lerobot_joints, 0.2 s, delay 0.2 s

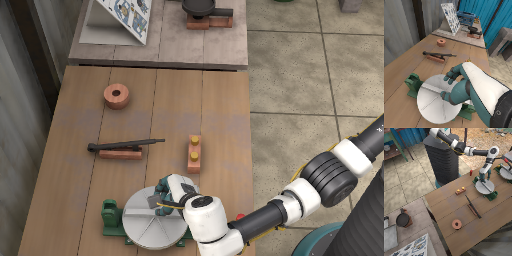R joints 58 -6 44 -50 -98 126, 649 -315 129, 40 -25 -88, -50 -87 2, 27, tips 15 26 124, 24 68 126, 6 67 125, -10 41 66, -22 39 60. Torso joints 329. Base. Camera 827 157 1148, -28 -50 -82, -89 46 1
{"j1.pos": 57.8, "j2.pos": -5.7, "j3.pos": 44.2, "j4.pos": -50.0, "j5.pos": -98.0, "j6.pos": 126.0, "grip.pos": 28, "thumb_x.pos": 15.1, "thumb_y.pos": 25.8, "thumb_z.pos": 124.5, "index_x.pos": 23.7, "index_y.pos": 68.5, "index_z.pos": 125.8, "middle_x.pos": 6.0, "middle_y.pos": 66.8, "middle_z.pos": 125.1, "ring_x.pos": -10.2, "ring_y.pos": 40.6, "ring_z.pos": 66.2, "little_x.pos": -21.6, "little_y.pos": 39.5, "little_z.pos": 59.5, "t1.pos": 328.6, "forward.pos": 0.0, "left.pos": 0.0, "turn_left.pos": 0.0}

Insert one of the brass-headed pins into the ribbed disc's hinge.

{"j1.pos": 57.8, "j2.pos": -5.7, "j3.pos": 44.2, "j4.pos": -50.0, "j5.pos": -98.0, "j6.pos": 126.0, "grip.pos": 74, "thumb_x.pos": 15.1, "thumb_y.pos": -12.0, "thumb_z.pos": 123.1, "index_x.pos": 16.4, "index_y.pos": 105.7, "index_z.pos": 123.5, "middle_x.pos": 5.7, "middle_y.pos": 44.0, "middle_z.pos": 76.6, "ring_x.pos": -10.2, "ring_y.pos": 40.7, "ring_z.pos": 65.9, "little_x.pos": -21.0, "little_y.pos": 39.6, "little_z.pos": 59.0, "t1.pos": 328.6, "forward.pos": 0.1, "left.pos": -0.1, "turn_left.pos": 0.0}
